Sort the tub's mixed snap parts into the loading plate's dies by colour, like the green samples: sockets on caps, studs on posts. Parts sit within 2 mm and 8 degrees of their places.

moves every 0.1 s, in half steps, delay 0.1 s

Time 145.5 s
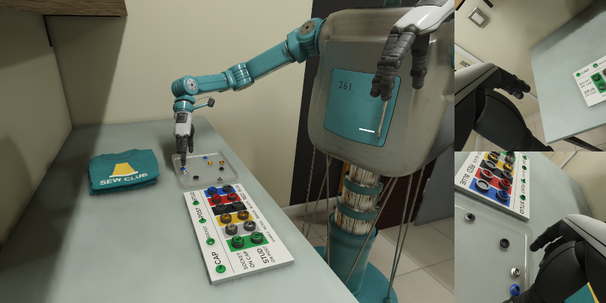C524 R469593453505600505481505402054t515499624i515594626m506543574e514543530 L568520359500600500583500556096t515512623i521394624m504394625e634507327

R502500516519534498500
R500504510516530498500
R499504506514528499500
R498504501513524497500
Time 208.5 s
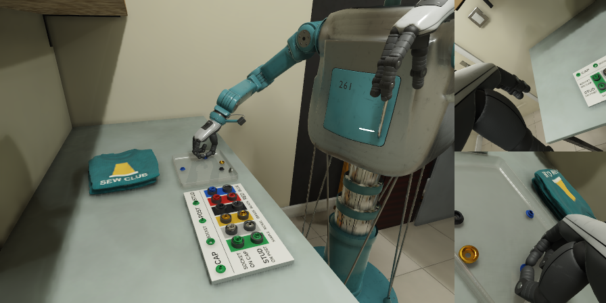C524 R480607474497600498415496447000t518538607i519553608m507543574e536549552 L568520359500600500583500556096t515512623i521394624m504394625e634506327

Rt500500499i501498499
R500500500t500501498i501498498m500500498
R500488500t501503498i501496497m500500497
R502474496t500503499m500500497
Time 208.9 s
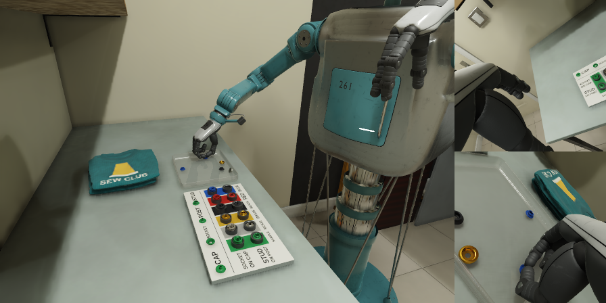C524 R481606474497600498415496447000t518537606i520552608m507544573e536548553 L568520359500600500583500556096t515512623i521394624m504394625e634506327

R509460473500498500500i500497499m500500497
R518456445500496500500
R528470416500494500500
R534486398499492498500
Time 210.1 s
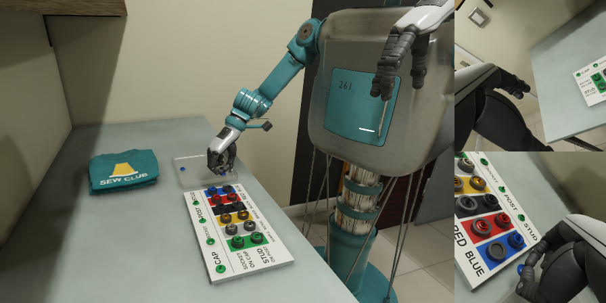C524 R498597423498600498423497436000t517537607i519552608m507544569e530567509 L568520359500600500583500556096t515512623i521394624m504394625e634506327

R511516468500494500500
R506516488498494501500
R500510497
R498504501
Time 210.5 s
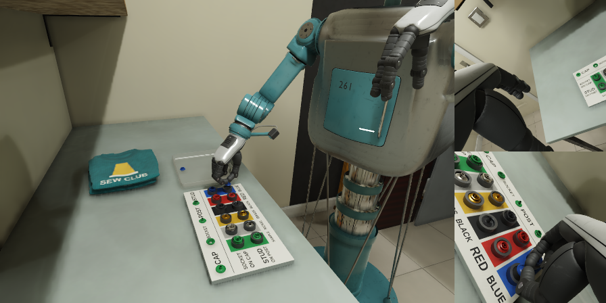C524 R500600417497600498426497433000t517537607i519552608m507544569e531568506 L568520359500600500583500556096t515512623i521394624m504394625e634506327

hold
hold
R498502501
R496504501
R496508501
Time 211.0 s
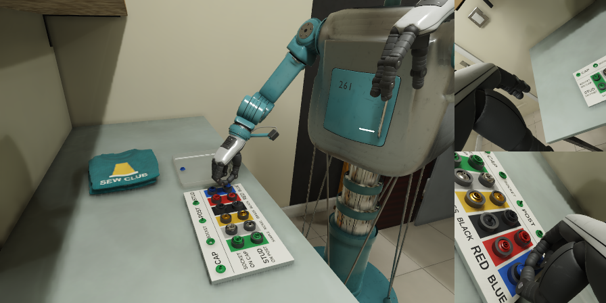C524 R500600418497600498426496433000t517537607i519552608m507544569e531568506 L568520359500600500583500556096t515512623i521394624m504394625e634506327

R498510501
R498510501
R500508500
R500504500
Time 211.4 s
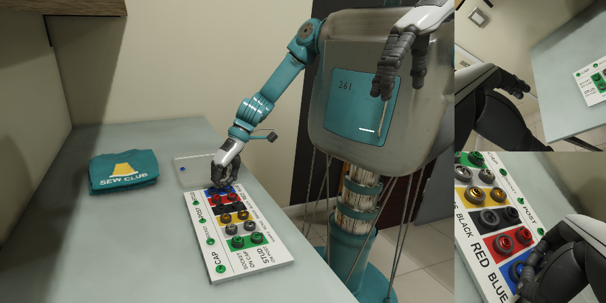C524 R499602418497600498426496433000t517537607i519551608m507544569e531568506 L568520359500600500583500556096t515512623i521394624m504394625e634506327

hold
hold
Rt501501499i500499499
Rt500499500i500499500
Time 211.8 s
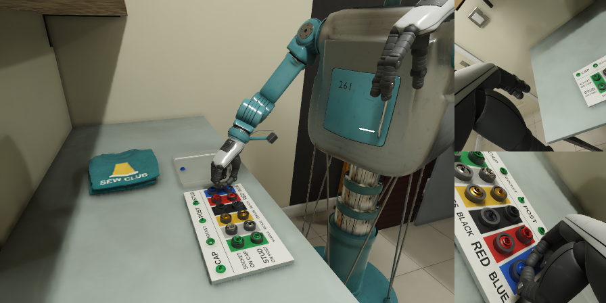C524 R499602418497600497426496433000t517537607i519551608m507544569e531568506 L568520359500600500583500556096t515512623i521394624m504394625e634506327

Ri500501500
Rt500498500i500502500
Rt500497500i500503500
Rt500496500i499506500m500500501
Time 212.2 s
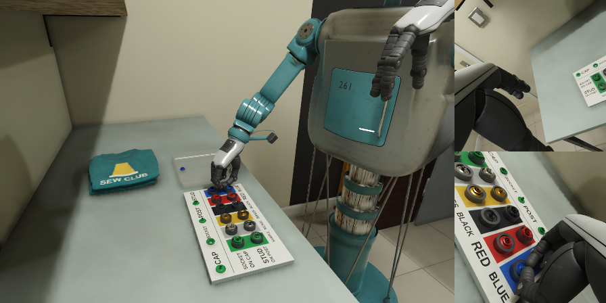C524 R499602418497600498426496433000t517535607i519552608m507544569e531568506 L568520359500600500583500556096t515512623i521394624m504394625e634506327

Rt500492501i498512500m500500502
hold
Rt500498500m500500502
Rm500500503
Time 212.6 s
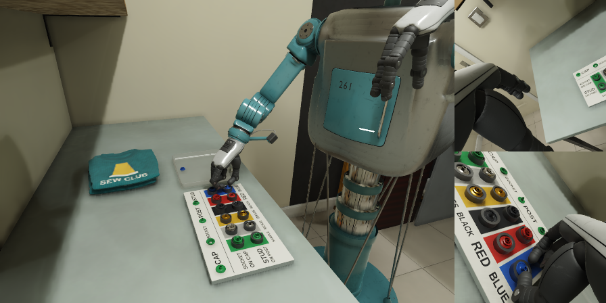C524 R499602418497600498426496433011t517528607i518564608m507544571e531568506 L568520359500600500583500556096t515512623i521394624m504394625e634506327

R500496500t500501499
R500492500
R495486504500496500500
R487482513500488500500
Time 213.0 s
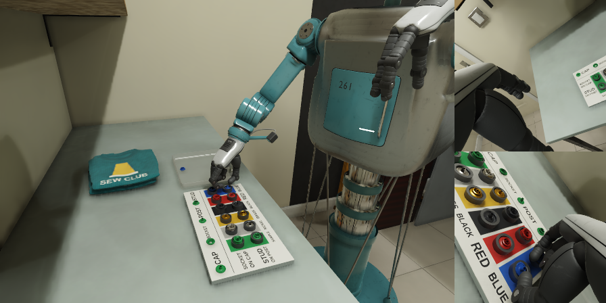C524 R499601418497600498426496432010t517529606i517565608m507543574e531568507 L568520359500600500583500556096t515512623i521394624m504394625e634506327

R475484523500480500500
R462488536500474500500
R453494543500468500500
R448496547499466498500
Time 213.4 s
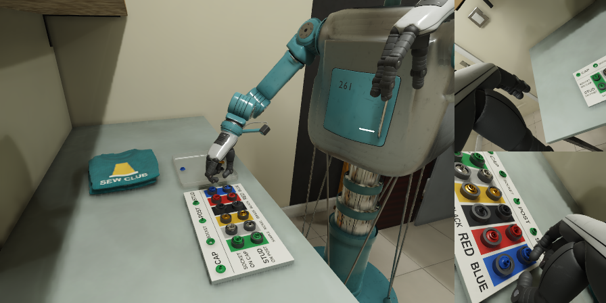C524 R493598423498600497438496422010t517529606i517565608m507543574e525562515 L568520359500600500583500556096t515512623i521394624m504394625e634506327

R448498550499464498500
R448498550500464500500
R448498550500462500500
R448498550500462500500
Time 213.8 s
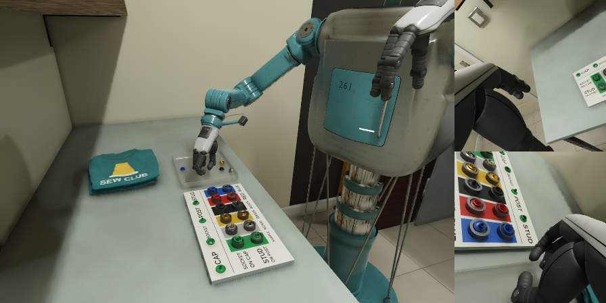C524 R482598434499600497460497408010t517529606i517565608m507543574e519553524 L568520359500600500583500556096t515512623i521394624m504394625e634506327

R446498548500462500500
R449498546500460500500
R453498543500460500500
R457498539500460500500
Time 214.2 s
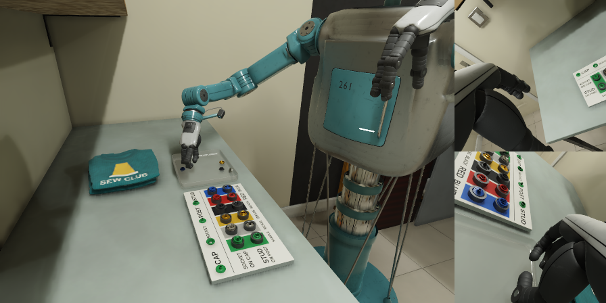C524 R471598444500600497487497401010t517529606i517565608m507543574e515547525 L568520359500600500583500556096t515512623i521394624m504394625e634506327

R463502534500462500500
R470504529500464500500
R476508522500464500500
R484512512500466500500
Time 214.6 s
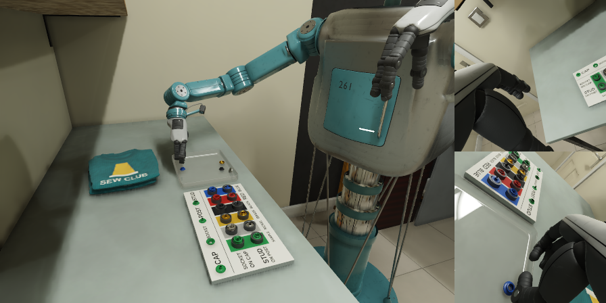C524 R464598451501600496514496401010t517529606i517565608m507543574e511545518 L568520359500600500583500556096t515512623i521394624m504394625e634506327

R492514506501468502500
R497512502501470502500
R500506500500478500500
R500502500500490500500
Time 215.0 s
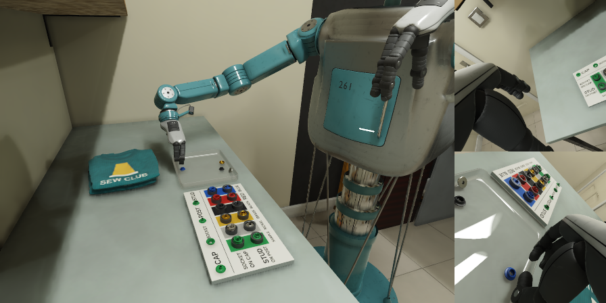C524 R462600452502600496536496407010t517529606i517565608m507543574e509543510 L568520359500600500583500556096t515512623i521394624m504394625e634506327

hold
R500500500
hold
R503506500
R505512503
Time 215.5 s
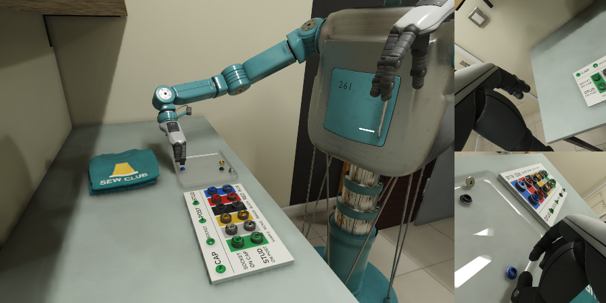C524 R462601452502600497538496408010t517529606i517565608m507543574e509543510 L568520359500600500583500556096t515512623i521394624m504394625e634506327

R507522505
R505532503
R504532502
R503522500
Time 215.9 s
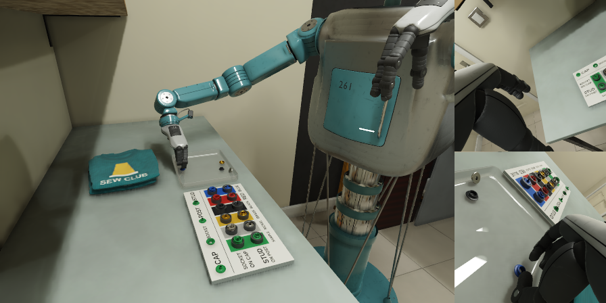C524 R463606453502600497538496408010t517529606i517565608m507543574e510545509 L568520359500600500583500556096t515512623i521394624m504394625e634506327

R500512500
hold
hold
hold
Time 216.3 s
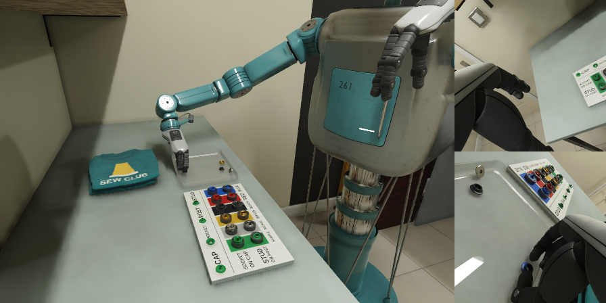C524 R464608453502600497538496407010t517529606i517565608m507543574e510546509 L568520359500600500583500556096t515512623i521394624m504394625e634506327

Rt500504501i501495500
hold
Rt500504500i501495500
Rt500503500i500495500
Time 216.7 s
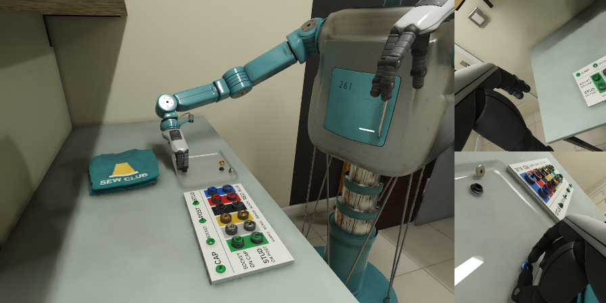C524 R463608453502600497538496407005t518532607i518560608m507543574e510546509 L568520359500600500583500556096t515512623i521394624m504394625e634506327

Rt500503500i500495500
Rt500500499i500499499
Ri500499498m500500498
Rt500502498i501497498m500500497
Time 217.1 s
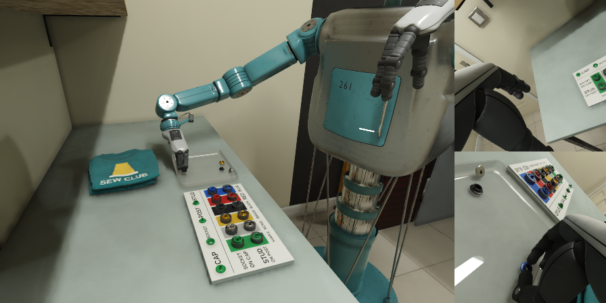C524 R463608453502600497538496407005t518531606i518559608m507544573e510546509 L568520359500600500583500556096t515512623i521394624m504394625e634506327

R500498500t500503499m500500497
R500486500m500500497
R507470492500504500500
R522456480501510502500
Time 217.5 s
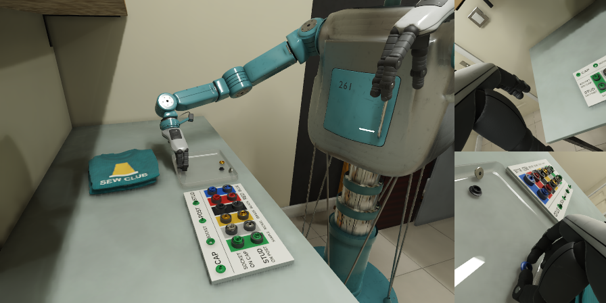C524 R464605452502600497537496407004t518532607i519559608m507544569e510545511 L568520359500600500583500556096t515512623i521394624m504394625e634506327

R541460462500518500500
R560474444500524500500e517512540
R572488430499526498500e518516529
R577494426499528498500
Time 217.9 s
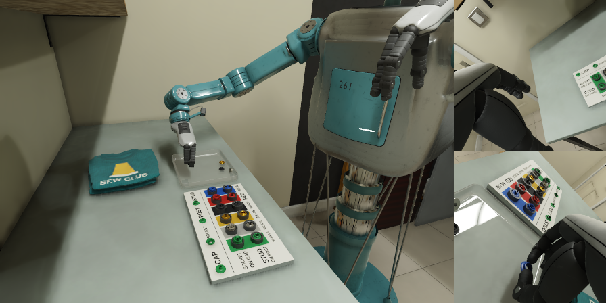C524 R475599441500600497522497403004t518532607i519559608m507544569e513548518 L568520359500600500583500556096t515512623i521394624m504394625e634506327

R577498426499532498500
R575498427499532498500
R572498433499532498500
R564498439500532500500
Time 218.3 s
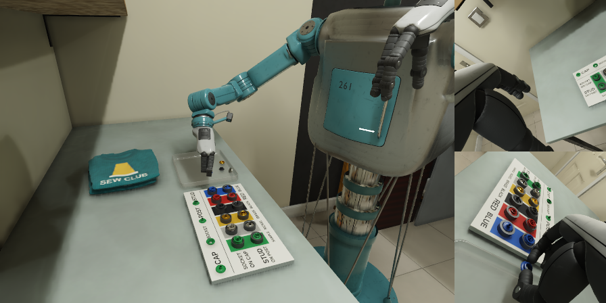C524 R491598427500600497500497400004t518532607i519559608m507544569e516553517 L568520359500600500583500556096t515512623i521394624m504394625e634506327

R553502448500532500500
R542510459499530498500
R526514474499528498500
R511516488500526500500
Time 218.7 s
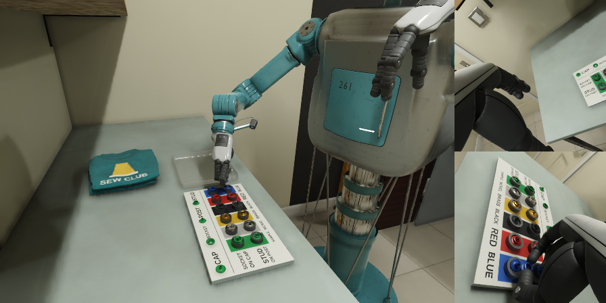C524 R500600418500600497478497402004t518532607i519559608m507544569e520558513 L568520359500600500583500556096t515512623i521394624m504394625e634506327

R503512498500520500500
hold
hold
hold
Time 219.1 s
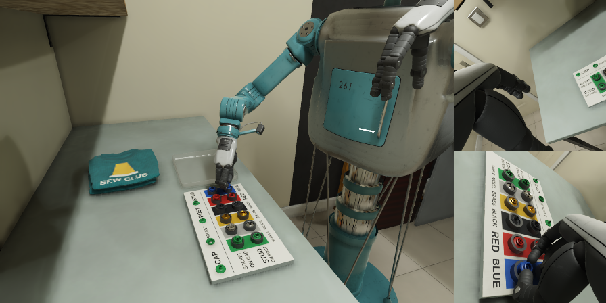C524 R500601417499600497470497405004t518532607i519559608m507544569e522560512 L568520359500600500583500556096t515512623i521394624m504394625e634506327

R497504500
R497508500
R498510501
R498508501
Rm500500499
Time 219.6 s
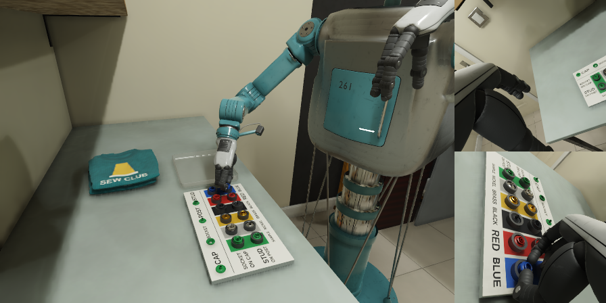C524 R500603417499600497470497405003t518533606i519558608m507544569e522561512 L568520359500600500583500556096t515512623i521394624m504394625e634506327

R500502500
hold
hold
hold
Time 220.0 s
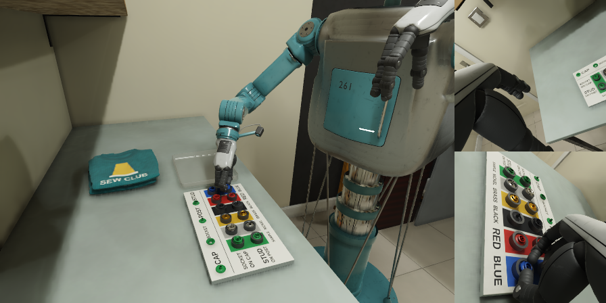C524 R500603417499600497470496405003t518533606i519559608m507544568e523561512 L568520359500600500583500556096t515512623i521394624m504394625e634506327

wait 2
Ri500498499
Rt500501500i500499500
Rt500499500i500501500
Rt500498500i500502500
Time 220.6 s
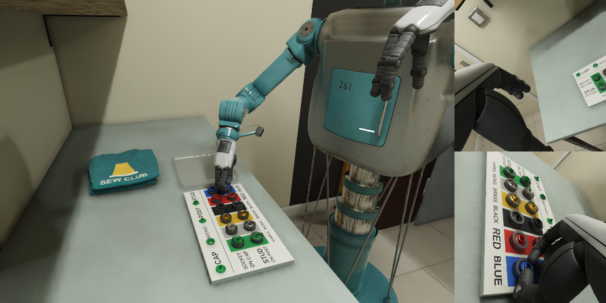C524 R500603417499600497470496405003t518533606i518559608m507544568e523561512 L568520359500600500583500556096t515512623i521394624m504394625e634506327

Rt500497500i500503500
Rt500497500i500503500
Rt500495501i499507500m500500502
Rt500497500i499507500m500500504
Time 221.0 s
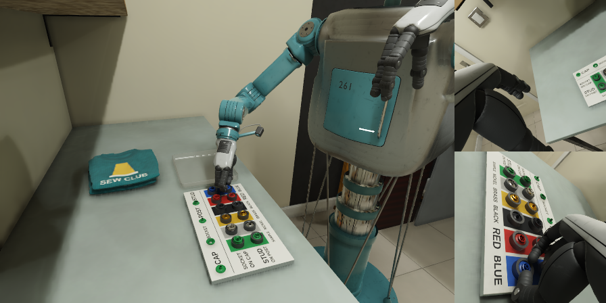C524 R500603417499600497470497405008t518530606i519562608m507544568e523561512 L568520359500600500583500556096t515512623i521394624m504394625e634506327

Ri499506500m499500505
Rt499500500i499501500
R500496500i500499500m500500502
R501486504500498500500i500498500m500500501
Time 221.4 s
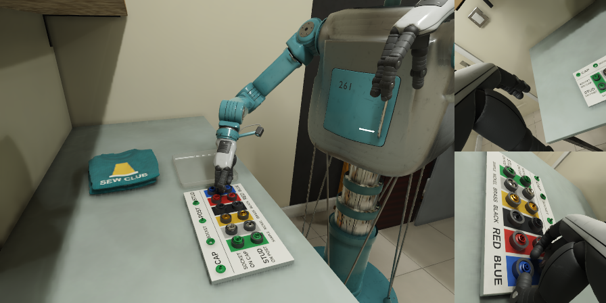C524 R500603417499600497470497405013t517527606i517568608m506543573e522561512 L568520359500600500583500556096t515512623i521394624m504394625e634506327

R498478520500494500500
R493480549500486497500
R492484576499478496500
R489490596499474496500
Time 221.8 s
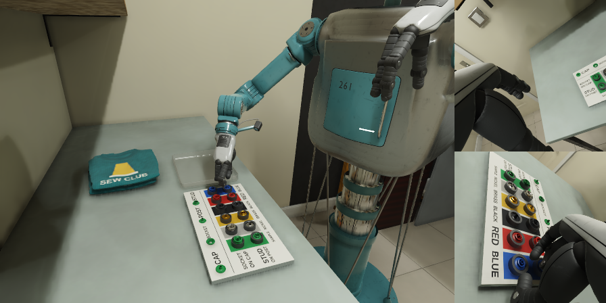C524 R499599424501600497476497403012t517527606i517566608m506543574e520556521 L568520359500600500583500556096t515512623i521394624m504394625e634506327

R487494605501472494500
R485496607501470494500
R486496604501470494500
R489496596501470494500
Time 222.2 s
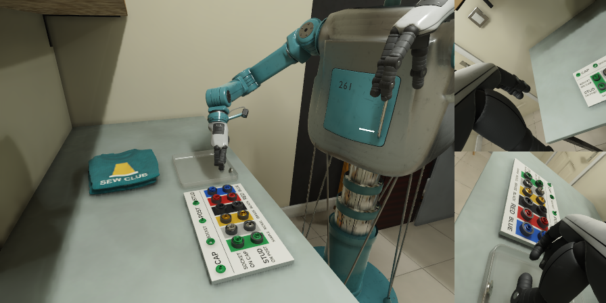C524 R496598446504600497497497400012t517527606i517566608m506543574e520545539 L568520359500600500583500556096t515512623i521394624m504394625e634506327

R491498582501470494500
R492506563501470494500
R494512543501472494500
R497516522501474494500
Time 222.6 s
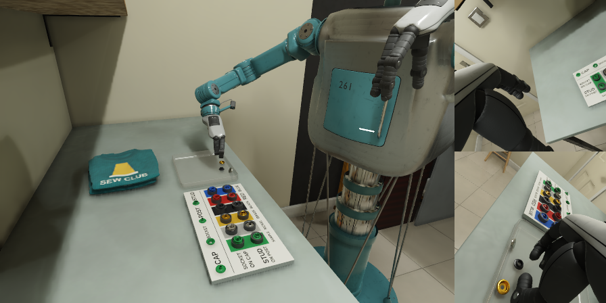C524 R494598462508600498518497402012t517527606i517566608m506543574e521540544 L568520359500600500583500556096t515512623i521394624m504394625e634506327

R499514506499480496500
R500508500500490497500
hold
hold
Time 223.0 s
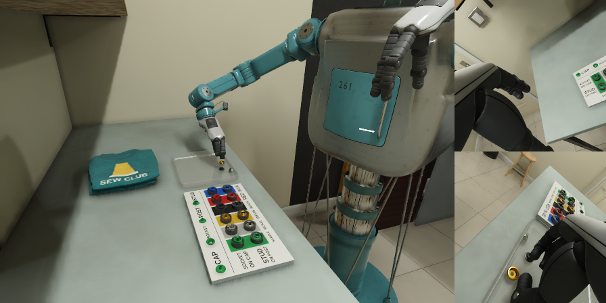C524 R494601464511599499529496404012t517527606i517566608m506543574e520542542 L568520359500600500583500556096t515512623i521394624m504394625e634506327

hold
R504508502
R508518504
R508528504
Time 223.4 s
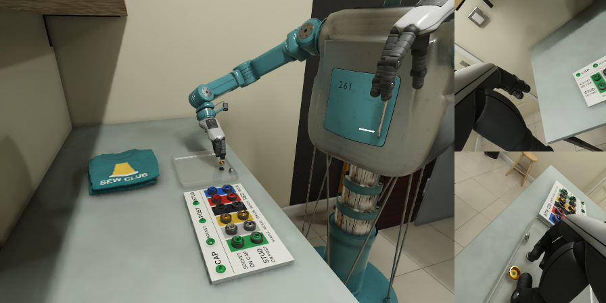C524 R495602464511599500529496404012t517527606i517566608m506543574e521542542 L568520359500600500583500556096t515512623i521394624m504394625e634506327

R506532501
R503528500
R501518502
hold
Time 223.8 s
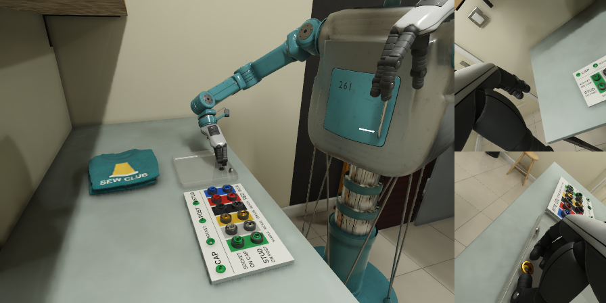C524 R496608464511599500529496404012t517528606i517566608m506543574e522545541 L568520359500600500583500556096t515512623i521394624m504394625e634506327

R500502500
hold
Rt501500501
Rt501502501i501497500
R500502500500498500500t501504501i501495500
Rt500504500i500495500
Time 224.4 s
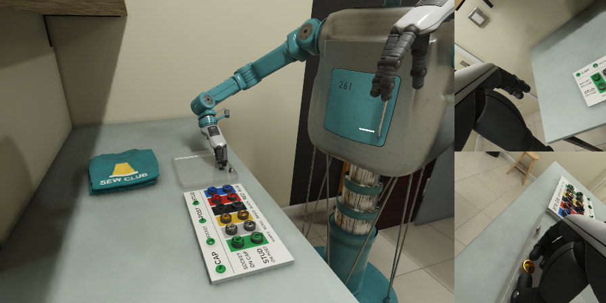C524 R496608465511599500529497404010t518529607i518564608m506543574e522545541 L568520359500600500583500556096t515512623i521394624m504394625e634506327

R502502499500500500500t500504500i500495500
Ri500495500
Rt500503500i501494500
Rt500499499i500499499
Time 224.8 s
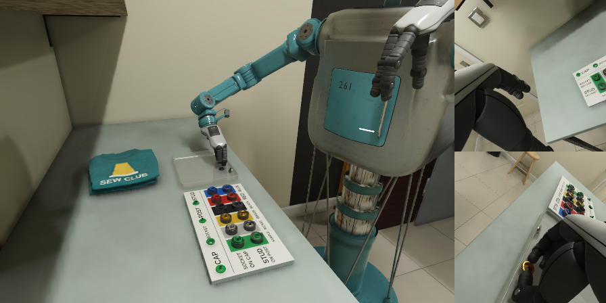C524 R496608465511599500529497404005t517531607i518559609m506543574e522545541 L568520359500600500583500556096t515512623i521394624m504394625e634506327

Rt500501499i500499498m500500498
R500500500m500500497
R500488500t501503499i501497499m500500497
R501476494m500500497
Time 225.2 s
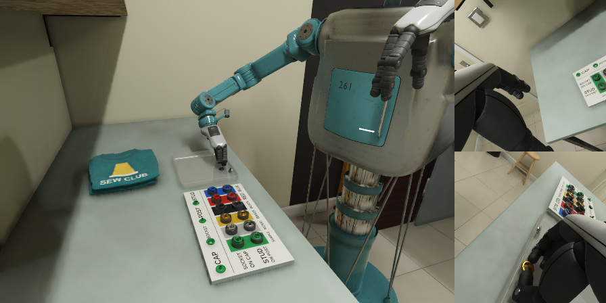C524 R496607465511599500529497404005t518532606i518559608m506543571e522544542 L568520359500600500583500556096t515512623i521394624m504394625e634506327

R500460474500506500500
R502454448499512498500
R503466418499516498500
R504486399500518497500
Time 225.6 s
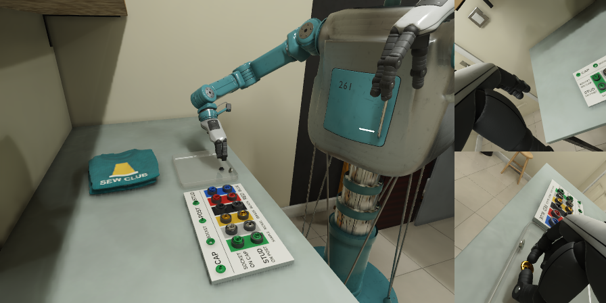C524 R496599454512599499522496403004t518532606i519559608m506543569e519545538 L568520359500600500583500556096t515512623i521394624m504394625e634506327

R504496389502520499500
R505498388500522500500
R505498388499524498500
R504498389499524498500
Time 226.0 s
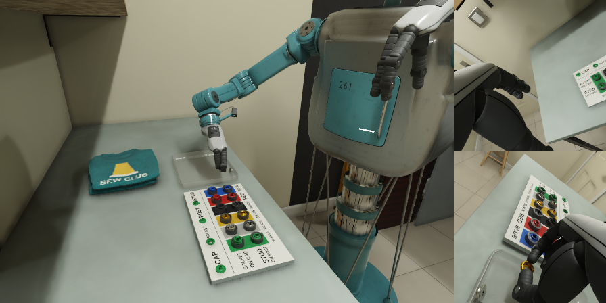C524 R497599431513599498507497400004t518532606i519559608m506543569e516551521 L568520359500600500583500556096t515512623i521394624m504394625e634506327

R503498388499526498500
R505498388500526500500
R507498390500524500500
R505498391499524498500
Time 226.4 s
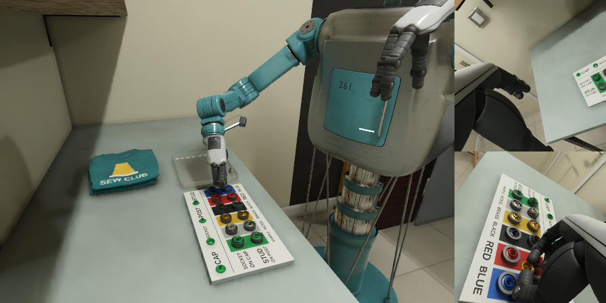C524 R498598407513599495489497401004t518532606i519559608m506543569e516555501 L568520359500600500583500556096t515512623i521394624m504394625e634506327

R503498398499524498500
R503500408500524500500
R503506426498522501500
R503512446497522500500
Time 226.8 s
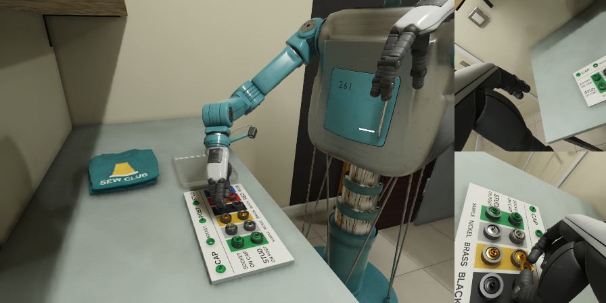C524 R499598388513599493472497404004t518532606i519559608m506543569e519555483 L568520359500600500583500556096t515512623i521394624m504394625e634506327

R500516472499520498500
R501516489500516500500
R499512498500510500500
hold
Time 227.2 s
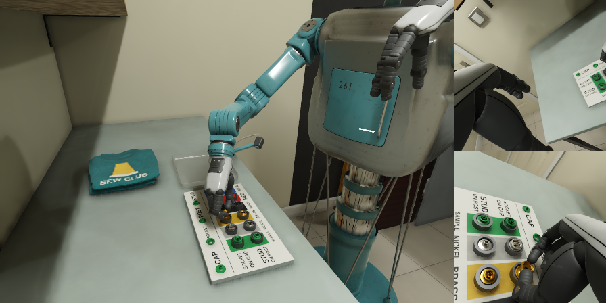C524 R499601384513599491461497408004t518532606i519559608m506543569e522556480 L568520359500600500583500556096t515512623i521394624m504394625e634506327

hold
hold
R500504500
R498508501
R500510500
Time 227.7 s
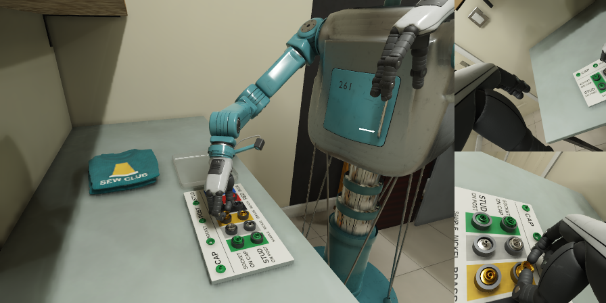C524 R499602384513599491461497408004t518532606i519559608m506543569e522556480 L568520359500600500583500556096t515512623i521394624m504394625e634506327

R501508502
hold
hold
hold
Rt499500500i500498499
